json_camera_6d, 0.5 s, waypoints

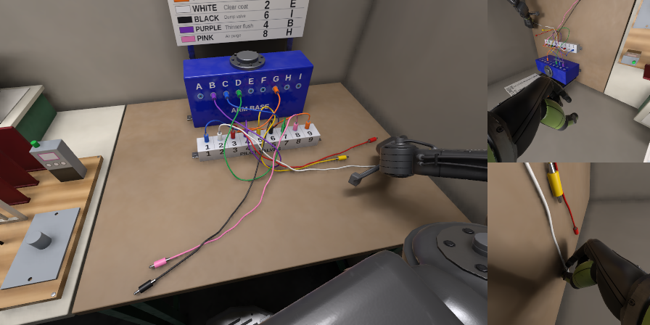R 453 6 648, 72 43 54, -5 -75 65, 0, tips 15 36 124, 16 58 126, 7 44 68, -10 40 61, -21 40 55. L -417 -286 280, -37 -15 92, -84 -37 -40, 14, tips 15 -26 124, 15 -68 126, 6 -43 74, -10 -40 66, -21 -39 60. Base. Head -26 49. Camera 505, 0 -66 -75
{"right": {"position": [0.453, 0.006, 0.648], "rotation": [-0.688, 0.500, 0.526, -0.048, -0.755, 0.654], "gripper": 0.000, "thumb": [0.015, 0.036, 0.124], "index": [0.016, 0.058, 0.126], "middle": [0.007, 0.044, 0.068], "ring": [-0.010, 0.040, 0.061], "little": [-0.021, 0.040, 0.055]}, "left": {"position": [-0.417, -0.286, 0.280], "rotation": [-0.396, 0.918, -0.008, -0.842, -0.366, -0.396], "gripper": 0.014, "thumb": [0.015, -0.026, 0.124], "index": [0.015, -0.068, 0.126], "middle": [0.006, -0.043, 0.074], "ring": [-0.010, -0.040, 0.066], "little": [-0.021, -0.039, 0.060]}, "base": [0.000, 0.000, 0.000], "head": [-0.452, 0.851]}

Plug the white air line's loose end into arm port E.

{"right": {"position": [0.451, -0.006, 0.633], "rotation": [-0.691, 0.501, 0.521, -0.047, -0.750, 0.660], "gripper": 0.000, "thumb": [0.018, 0.061, 0.114], "index": [0.021, 0.030, 0.114], "middle": [0.007, 0.044, 0.063], "ring": [-0.010, 0.041, 0.057], "little": [-0.021, 0.041, 0.051]}, "left": {"position": [-0.417, -0.287, 0.280], "rotation": [-0.396, 0.918, -0.008, -0.842, -0.367, -0.396], "gripper": 0.014, "thumb": [0.016, -0.025, 0.124], "index": [0.015, -0.067, 0.125], "middle": [0.006, -0.044, 0.073], "ring": [-0.010, -0.040, 0.066], "little": [-0.021, -0.039, 0.060]}, "base": [-0.001, 0.000, 0.001], "head": [-0.450, 0.851]}
